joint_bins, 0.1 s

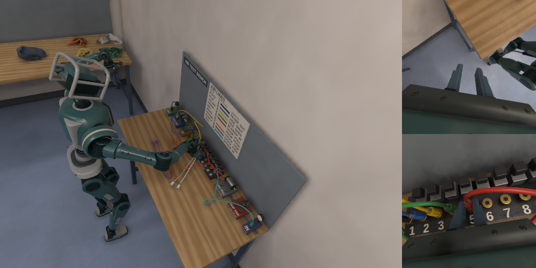R joints 84 43 -112 79 41 -36 73, 661 -286 60, 71 -2 -71, -3 -100 0, 16. L joints 106 102 -82 120 -72 97 155, 312 416 283, 19 -22 -96, -73 -68 1, 27. Torso joints 462. Base. Camera -53 -1132 1344, 44 56 -70, 85 -51 13

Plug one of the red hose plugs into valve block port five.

128 128 128 128 128 128 128 62 128 128 128 128 128 128 128 63 128 128 128 128
